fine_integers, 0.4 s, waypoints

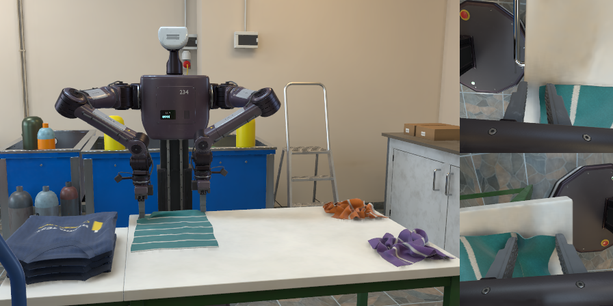R 317 -146 814, 0 0 -100, -100 0 0, 48. L 281 95 819, 1 0 -100, 100 -1 1, 22. Base. Camera 2176 -100 1349, -97 16 -16, 16 99 0
31739,-14623,81392,-22176,22224,18,4800,28093,9537,81936,22234,22114,41,2248,0,0,0

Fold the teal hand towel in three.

31449,-14654,83439,-22189,22241,40,4504,27914,9516,82744,22273,22177,-45,3148,-5,-3,-2
